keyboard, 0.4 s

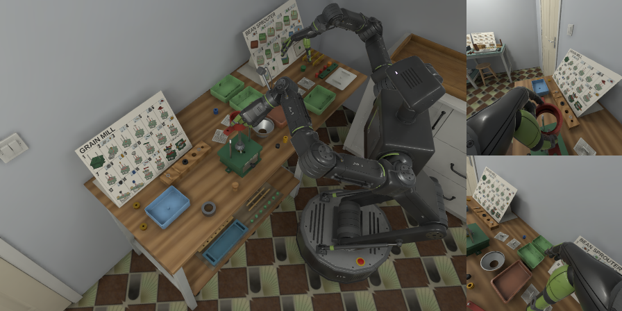R 259 972 1223, -9 97 -23, -93 0 38, 96, tips 15 -12 123, 21 106 124, 4 106 125, -13 107 122, -28 104 102. L 11 994 893, -44 82 36, 65 1 76, 43, tips 15 -8 125, 15 -87 125, 6 -45 63, -10 -43 56, -22 -42 51. Base. Camera 1287, -1 81 59, 100 1 0

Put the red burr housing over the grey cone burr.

L> d5 f37 w5 q1 x16
